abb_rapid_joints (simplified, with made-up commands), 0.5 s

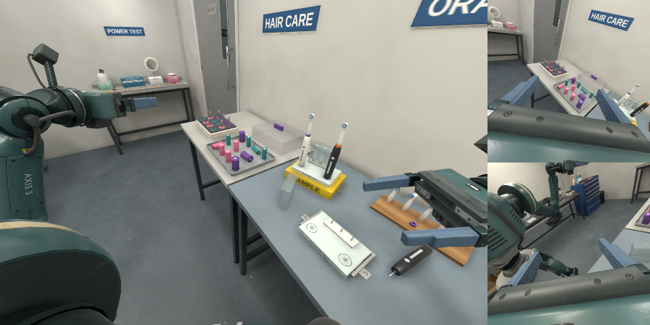R joints 41 39 -20 105 -55 88 -45, 387 -114 287, -28 92 -28, 96 26 -10, 110. L joints 6 49 48 133 -125 79 15, 413 464 392, 97 11 -19, 12 -99 4, 110. Torso joints 374. Base. Head 23 35. Camera 111 34 519, 75 32 -58, 39 -92 0
T_ROB_R: MoveAbsJ [40.8,39.3,-19.8,105.3,-54.9,88.4,-45.4], v10, fine, tool0;
T_ROB_R: g_MoveTo 110.0;
T_ROB_L: MoveAbsJ [6.3,49.3,48.0,133.4,-124.8,79.3,15.0], v10, fine, tool0;
T_ROB_L: g_MoveTo 110.0;
Set_torso [373.9];
Set_base [0.0,0.0,0.0];
Set_head [22.8,35.3];

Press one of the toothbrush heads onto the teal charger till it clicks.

T_ROB_R: MoveAbsJ [40.7,39.5,-19.6,105.6,-54.9,88.3,-45.3], v200, fine, tool0;
T_ROB_L: MoveAbsJ [6.3,49.4,48.2,133.6,-124.8,79.4,15.1], v200, fine, tool0;
Set_base [43.6,14.1,8.4];
